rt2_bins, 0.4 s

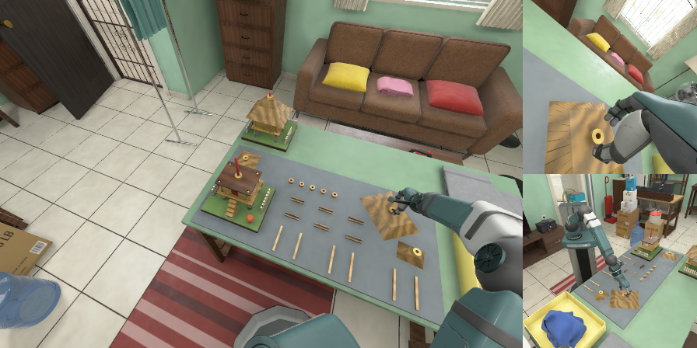R 582 414 83, -1 -1 -100, 80 61 -1, 45, tips 15 16 124, 24 77 125, 7 77 126. Base. Head 72 54. Camera -36 241 803, 18 55 -81, 95 -32 0

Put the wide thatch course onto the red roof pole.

0 130 127 118 129 128 127 134 128 128 128 128 128 128 128 128 128 128 128 128 128 128
